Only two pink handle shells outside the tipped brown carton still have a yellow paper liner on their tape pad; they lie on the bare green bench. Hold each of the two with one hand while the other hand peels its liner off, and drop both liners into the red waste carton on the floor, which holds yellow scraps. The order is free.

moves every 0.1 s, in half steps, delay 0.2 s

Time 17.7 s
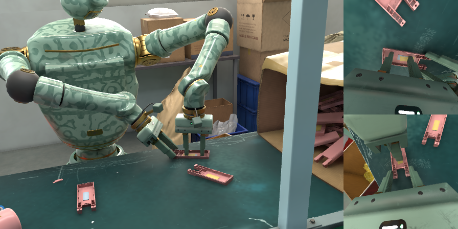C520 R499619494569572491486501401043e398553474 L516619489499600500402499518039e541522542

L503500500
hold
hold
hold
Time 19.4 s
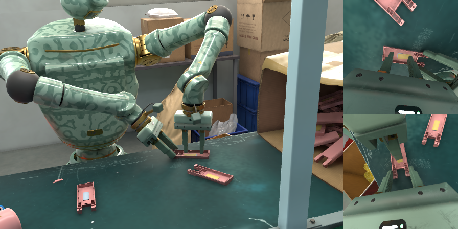C520 R499619494569572491486501401043e398553474 L515616489499600500402499518038e541520543

L493500502
L496500502
hold
hold
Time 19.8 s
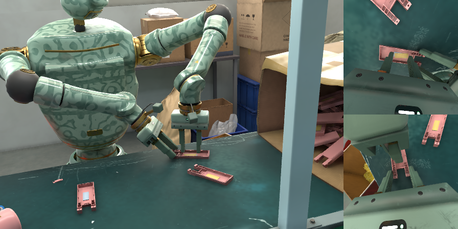C520 R499619494569572491486501401043e398553474 L513616489499600500402499518038e540519542

L496500502500498500510
L492504503
L493510502e501508496
L497514500e503514494
L499512501
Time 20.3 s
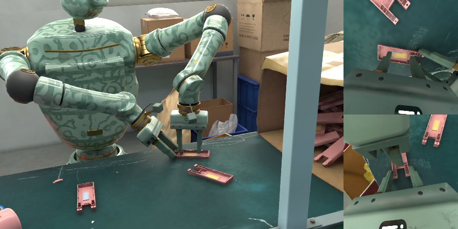C520 R499619494569572491486501401043e398553474 L512617490499600500402499517048e539519541

L499508501
L499506501
L499508501
hold
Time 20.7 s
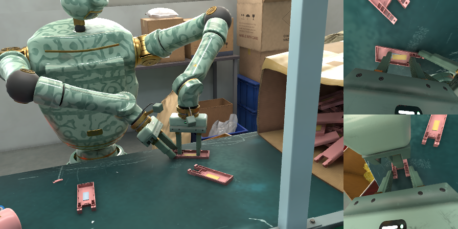C520 R499619494569572491486501401043e398553474 L511619489499600500401499517048e540521541

hold
hold
L500506503499500499497
hold
L501504501500500497497
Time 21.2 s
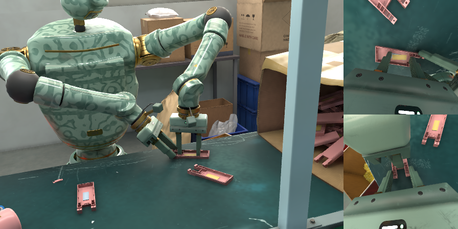C520 R499619494569572491486501401043e398553474 L511619490498600500402498517048e540521541

L503504500501500499497
hold
L504504501500500497497
hold
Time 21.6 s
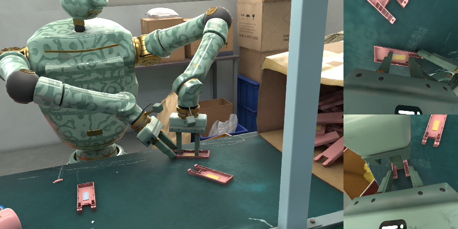C520 R499619494569572491486501401043e398553474 L511619490498600500402498517043e540521541

L506506500498500496497
hold
L508506500500500497497
hold
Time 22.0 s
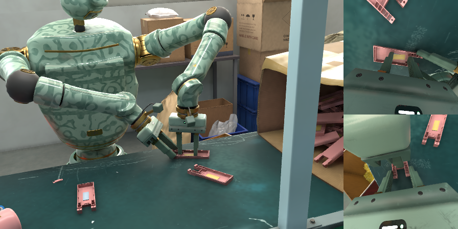C520 R499619494569572491486501401043e398553474 L510619490498600500402498517038e540521541

L508506500501500496497
hold
L503504500498500496497
hold
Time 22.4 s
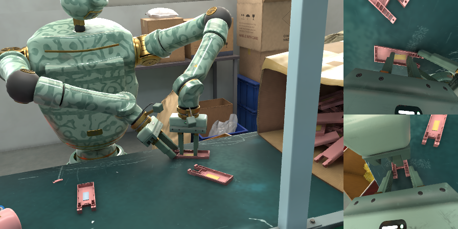C520 R499619494569572491486501401043e398553474 L511619490498600501401498517033e540522541

L500502500500502500497
hold
L499502501500500500497
hold
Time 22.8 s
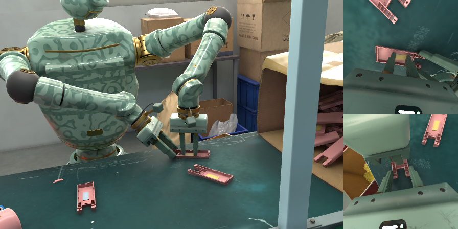C520 R499619494569572491486501401043e398553474 L512619490499600500402499518027e540521540

L496502502499500501497
hold
L496502502500500503497
hold
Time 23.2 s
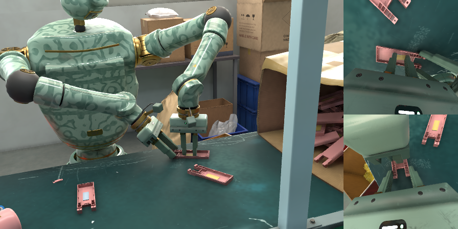C520 R499619494569572491486501401043e398553474 L512619490500600500402500517022e540521540

L496502502501500501497
hold
L496502502499500501497
hold
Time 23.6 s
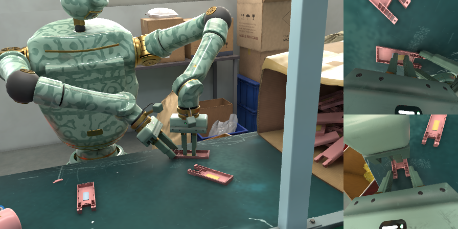C520 R499619494569572491486501401043e398553474 L512619490500600500402500518017e540521540

L496502502501500501497
hold
L496502502500500503497
hold
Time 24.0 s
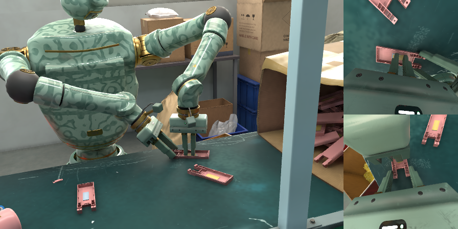C520 R499619494569572491486501401043e398553474 L512619489500600500402500518012e539521540

L497502503499500501497
hold
hold
L499502501
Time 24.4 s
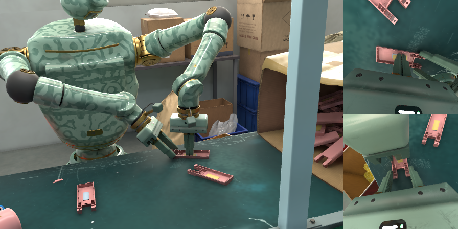C520 R499619494569572491486501401043e398553474 L512619489500600499402500518001e540521541

L500502500
L503502500
L504502498
L504502498
L504502498
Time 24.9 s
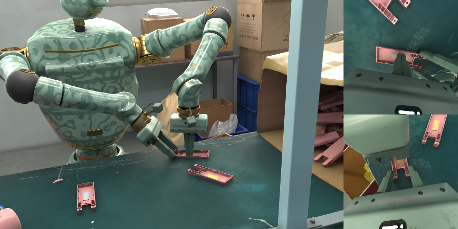C520 R499619494569572491486501401043e398553474 L512619489499600500402499518000e540521541

L504502498
hold
hold
L501498501500500500540
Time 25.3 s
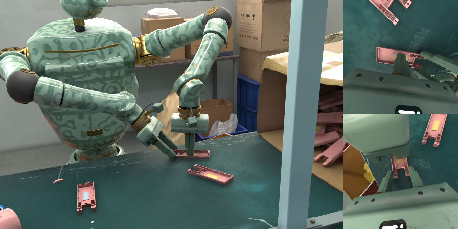C520 R499619494569572491486501401043e398553474 L512619489499600500402499518000e540521541

L500494503500500500540
L497494503500500500533
L494496503
hold
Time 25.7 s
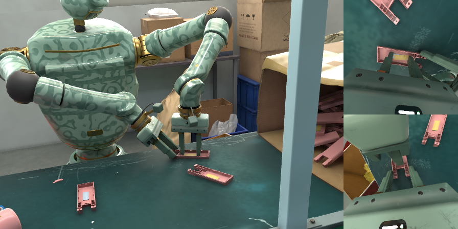C520 R499619494569572491486501401043e398553474 L512619489499600500402499517045e540521541

L499502501
L500506500
L500506500
L500504500
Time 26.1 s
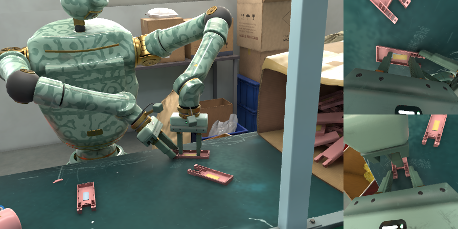C520 R499619494569572491486501401043e398553474 L512619490499600500402499517045e540521541

L500506500
hold
L500506500500500500500
hold
hold
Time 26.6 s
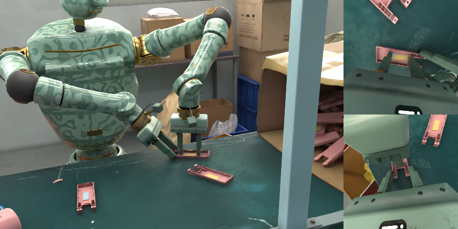C520 R499619494569572491486501401043e398553474 L512619490499600500402499517045e540521541

L501502501
L503500500
L503498500
hold
hold
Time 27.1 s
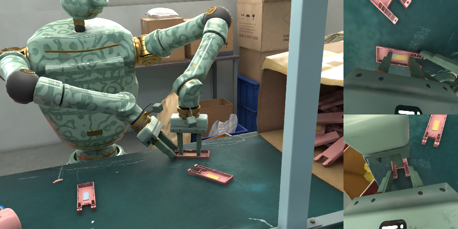C520 R499619494569572491486501401043e398553474 L512619489500600500402500518045e540521541

L500502500
L500504500
L499504501
hold
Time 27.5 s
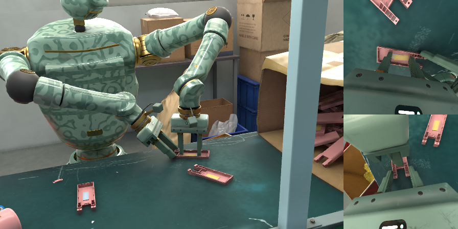C520 R499619494569572491486501401043e398553474 L512619489499600500402499517045e540521541

hold
hold
L499504501500500500500e504508501
L499504501500500497500e507510504
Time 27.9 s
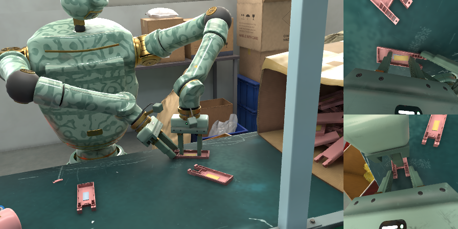C520 R499619494569572491486501401043e398553474 L512620489500600500402500517045e540521540

hold
hold
hold
L499504501500500500496
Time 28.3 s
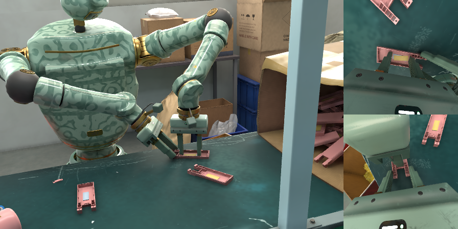C520 R499619494569572491486501401043e398553474 L512620489501600500402501517045e540523541

hold
L499504501500500500496
hold
hold
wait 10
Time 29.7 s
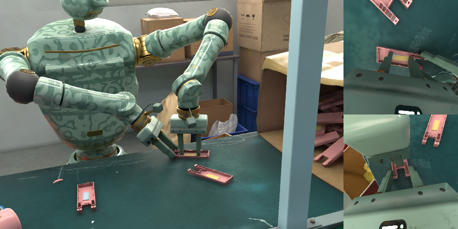C520 R499619494569572491486501401043e398553474 L512620489501600500402501517042e540522541

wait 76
L501502501500500503500
L501502501500500506500
hold
L500502500502500504500
hold
L501502501502502504500
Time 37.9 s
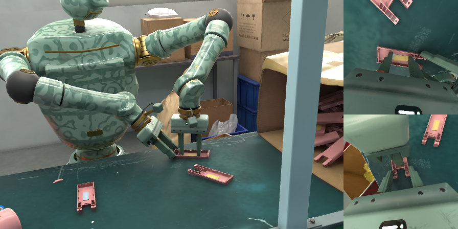C520 R499619494569572491486501401043e398553474 L512620489499600500401499517042e541523541

hold
L501502501500500503500
L499502501500500506496
hold
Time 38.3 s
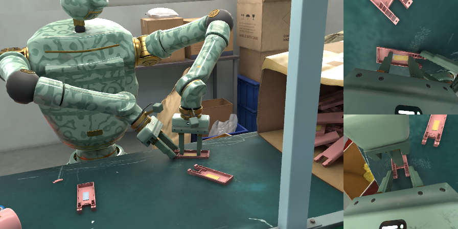C520 R499619494569572491486501401043e398553474 L513619489497600501402497517039e542524542

L494502503500500503496
L494502503502500504500
L493502502500500506496
L494502503500500506500
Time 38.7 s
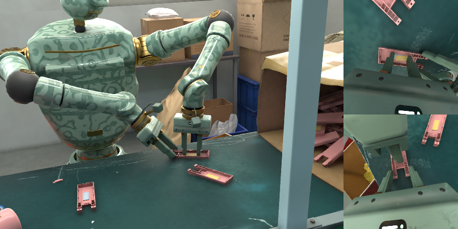C520 R499619494569572491486501401043e398553474 L513619489495600500402495517033e542524543

L492502503502500504496
L493502502502500504500
L492502503502500504496
hold
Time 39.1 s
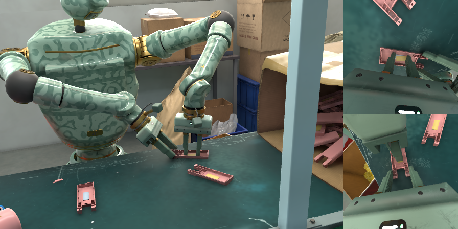C520 R498619494569572491486501401043e398553474 L513619489494600501402494517028e543525543

L489502503502502504496
hold
L487502505500500506496
hold
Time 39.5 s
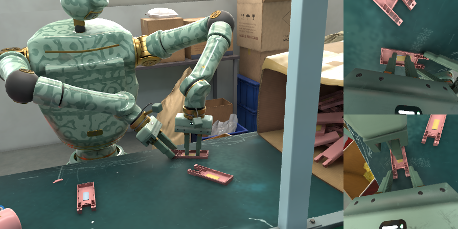C520 R498619494568572491486501401043e397553473 L514619489494600501402494517023e543525543

L487502505502500504496
hold
L487502505500500506496
hold
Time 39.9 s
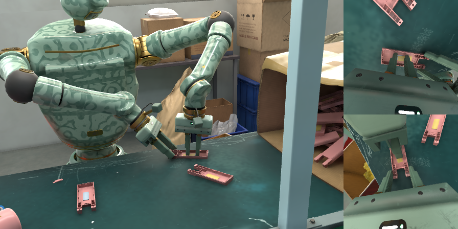C520 R498619494568573491486501401043e397553473 L514619489494600501402494517019e543525543

hold
L485502505503500506496
hold
L485502505
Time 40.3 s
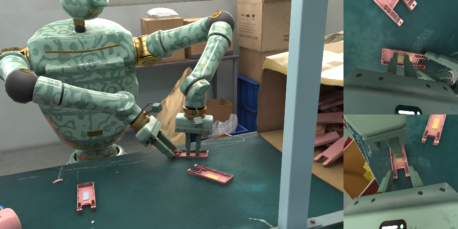C520 R498619494568573491486501401043e397553473 L514619489494600500402494517018e543525544

hold
L485502505500502506496
hold
L485502505
hold
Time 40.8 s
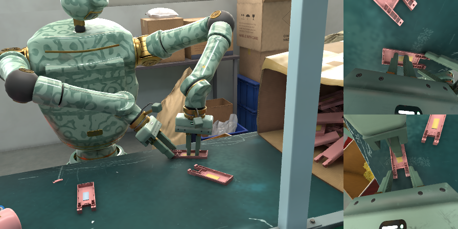C520 R498619494568573491486501401043e397552473 L514619489494600501402494517015e543525544

L485502505502500504496
hold
L487504505500500506497
L494504503500500506500
L494504503502500504497
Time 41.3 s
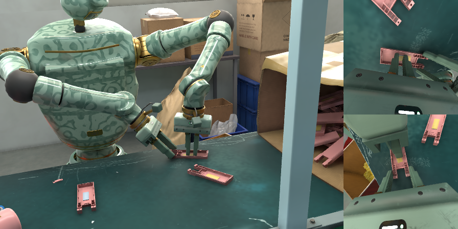C520 R498619494568573491486501401043e398553474 L513619489494600501402494517012e542525543

hold
L496504504501500501540
L497502503500500503540
L503502503500500500533
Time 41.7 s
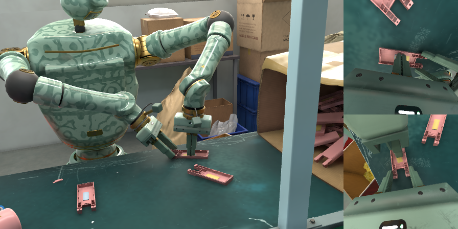C520 R498619494568572491486501401043e398553474 L513619489492600501402492517001e543525543

L504502501500500492500
L501500501497502483500
L499496501497500486500
hold
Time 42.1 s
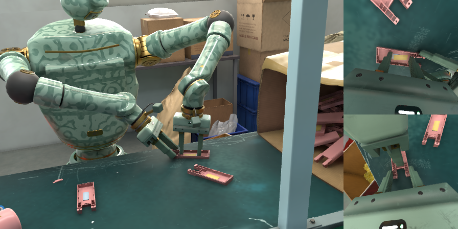C520 R499619494569572491486501401043e398553474 L512619489494600501402494517045e542524543

hold
hold
hold
hold
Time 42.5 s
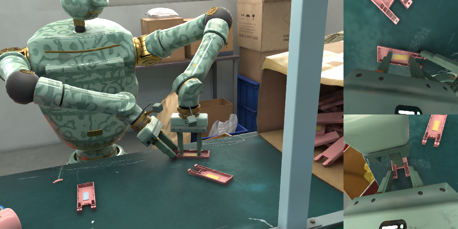C520 R499619494569572491487501401043e398553474 L512619489501600499401501517045e540522541

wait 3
L499502501
L500506503
L500506503
L499504501
hold
hold
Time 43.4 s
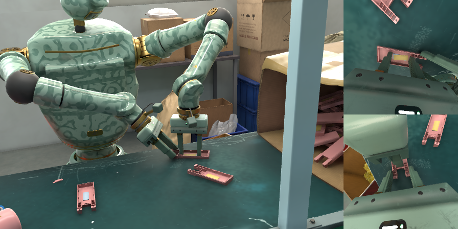C520 R499619494569572491487501401043e398553474 L512620490501600499401501517045e540522541

hold
L499504501500500500495
hold
L499504501501500501495
hold
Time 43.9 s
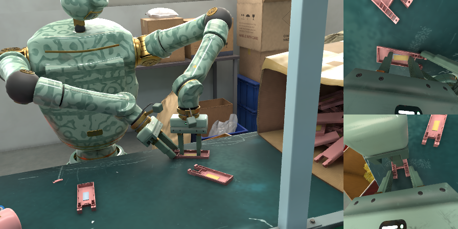C520 R499619494569572491486501401043e398553474 L512620490501600499401501517042e540522541

L499504501500502500495
hold
hold
hold
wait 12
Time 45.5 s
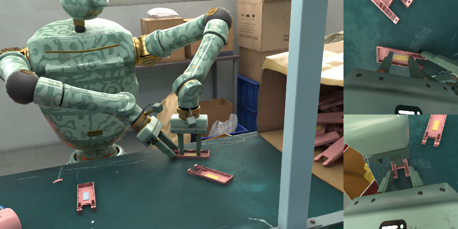C520 R499619494569572491486501401043e398553474 L512620490501600500401501517042e540522541

hold
hold
hold
hold
hold
hold
hold
hold
L499504501500500500504
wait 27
L499502501500500503500
L499502501500500506500
hold
L500502500500500506500
hold
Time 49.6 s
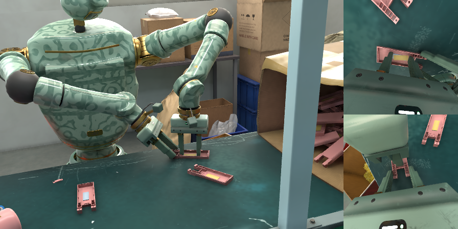C520 R499619494569572491486501401043e398553474 L512620490499600500401499517042e541522541

hold
L499502501500502500500
hold
L496502502500502503504
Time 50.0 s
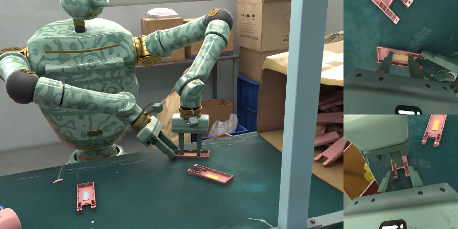C520 R499619494569572491486501401043e398553474 L512620490498600500401498517040e541523542

hold
L496502502502500504500
L496502502500500506500
L493502502500500506504
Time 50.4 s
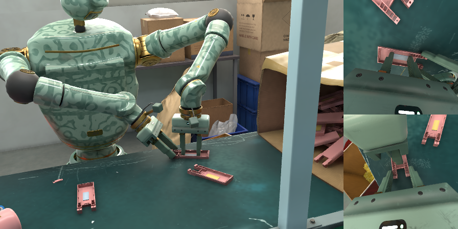C520 R499619494569572491486501401043e398553474 L513620490498600500402498517037e541523542

hold
L492502503502500504504
hold
L489502503500500503504
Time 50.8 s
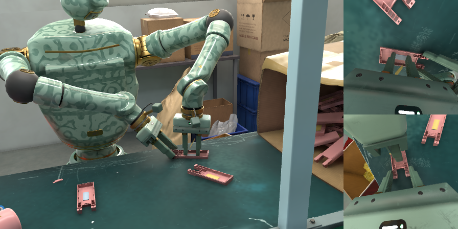C520 R498619494568572491486501401043e398553474 L513619489497600500402497517028e542524542

hold
L486502503500500506504
hold
L494506503500500503504
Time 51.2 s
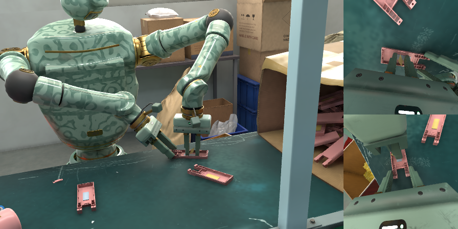C520 R498619494568573491486501401043e397553473 L513619489497600500402497517015e542523542

hold
L496504504501500501504
hold
L494504503502500504490
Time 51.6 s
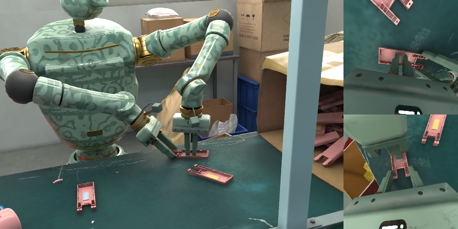C520 R498619494569572491486501401043e398553474 L513619489496600500402496518005e542523543

L497504503
L501504501501500501500
hold
L501504501
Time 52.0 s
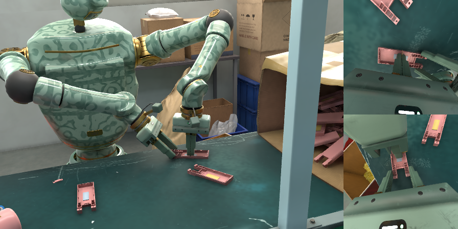C520 R498619494569572491486501401043e398553474 L513619489495600500402495518000e542524543

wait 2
L501502501
L501498501
L501492501
L500486503
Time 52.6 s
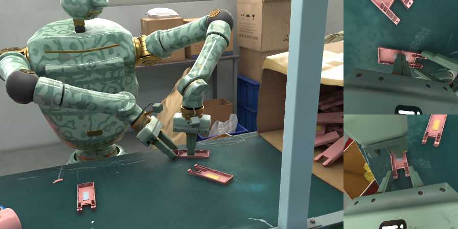C520 R499619494569572491486501401043e398553474 L513619489495600501402495518000e542524543

L501480501498500496500
L503474500497500492500
L500472500498500493500
L499472501
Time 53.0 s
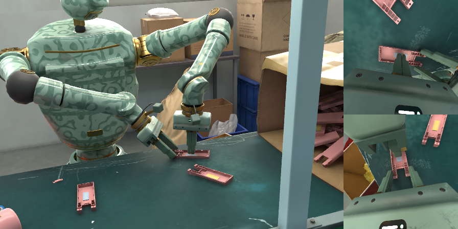C520 R499619494569572491486501401043e398553474 L513617489496600500402496518000e542522544

L499480501
L500488500
L500494500
hold
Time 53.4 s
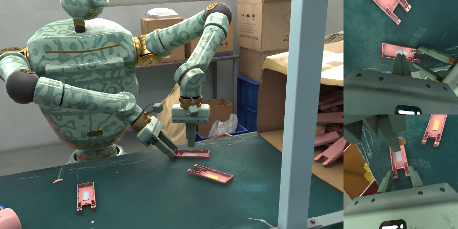C520 R499619494569572491486501401043e398553474 L513611490499600499402499518000e541518545

hold
R500498500500500500523 L509470528e515494539
L522442556e525488576
L534446584e532494606
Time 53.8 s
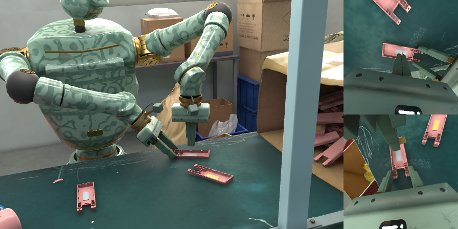C520 R499619494569572491487501401043e398553474 L514610490499600500402499518000e541518545

R500498503 L540464600e537518627
R500484500 L540480603e534546630
R500466500 L537492601501498499500e527576624
R501464496500502500500 L528500581e521602604
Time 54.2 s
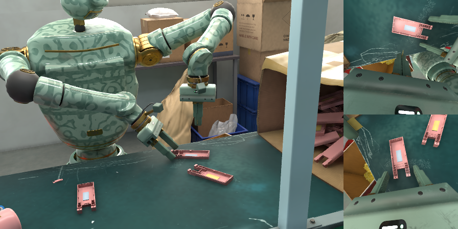C520 R499618494569572491486501401066e398553474 L521600509499600499402499518000e548518568

R504470490499508499500 L518504557504500498500e517632570
R507476487500510497500 L511508541e503664541
R508474486500510497500 L514508535501500499500e487650526
R507472487500512497500 L514506535e481594529
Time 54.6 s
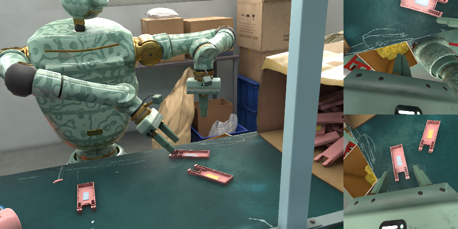C520 R499612492569572489484500401066e398548474 L526600524499600499401499517000e553542591

R507474487500512497500 L514506541e480554533
R515482470498520496500 L519516550e472552550
R530494432497536494500 L530534577e450562582
R542504411497546492500 L536554591e431562603
